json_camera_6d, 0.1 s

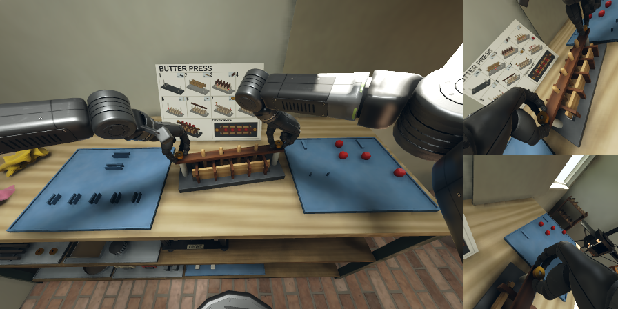R 151 -37 555, 2 70 72, 97 -18 15, 24, tips 13 27 124, 24 66 125, 7 66 125, -9 40 59, -21 40 54. L -162 1 524, 1 70 71, -45 64 -62, 23, tips 16 -28 124, 25 -66 126, 6 -66 125, -10 -41 59, -22 -40 54. Base. Head 6 37. Camera 496, -1 -70 -72
{"right": {"position": [0.151, -0.037, 0.555], "rotation": [-0.232, -0.696, 0.680, 0.973, -0.179, 0.149], "gripper": 0.024, "thumb": [0.013, 0.027, 0.124], "index": [0.024, 0.066, 0.125], "middle": [0.007, 0.066, 0.125], "ring": [-0.009, 0.040, 0.059], "little": [-0.021, 0.040, 0.054]}, "left": {"position": [-0.162, 0.001, 0.524], "rotation": [0.892, 0.316, -0.323, -0.452, 0.640, -0.621], "gripper": 0.023, "thumb": [0.016, -0.028, 0.124], "index": [0.025, -0.066, 0.126], "middle": [0.006, -0.066, 0.125], "ring": [-0.010, -0.041, 0.059], "little": [-0.022, -0.040, 0.054]}, "base": [0.000, 0.000, 0.000], "head": [0.100, 0.648]}

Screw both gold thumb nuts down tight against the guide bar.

{"right": {"position": [0.153, -0.037, 0.555], "rotation": [-0.586, -0.570, 0.576, 0.810, -0.429, 0.400], "gripper": 0.028, "thumb": [0.014, 0.024, 0.124], "index": [0.024, 0.068, 0.125], "middle": [0.007, 0.068, 0.125], "ring": [-0.009, 0.040, 0.059], "little": [-0.021, 0.040, 0.054]}, "left": {"position": [-0.162, 0.001, 0.524], "rotation": [0.998, 0.039, -0.056, -0.067, 0.712, -0.699], "gripper": 0.028, "thumb": [0.016, -0.025, 0.124], "index": [0.025, -0.069, 0.126], "middle": [0.006, -0.068, 0.125], "ring": [-0.010, -0.041, 0.059], "little": [-0.021, -0.040, 0.054]}, "base": [0.000, 0.000, 0.000], "head": [0.100, 0.648]}
